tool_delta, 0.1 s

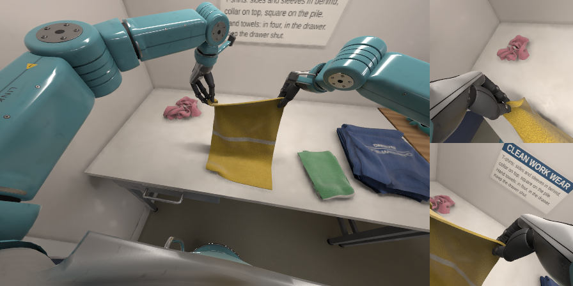R 223 282 418, -18 97 17, 17 -14 98, 0, tips 15 37 125, 21 47 125, 4 48 126. L -22 301 462, 33 93 -18, 82 -38 -44, 0, tips 16 -35 124, 22 -49 125, 5 -48 126. Base. Head 10 50. Camera 1396, 0 77 64, 100 0 0

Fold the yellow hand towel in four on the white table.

R500500500t505538480i496477488m500486492 L500500500500500500500t504463481i496525486m500513492
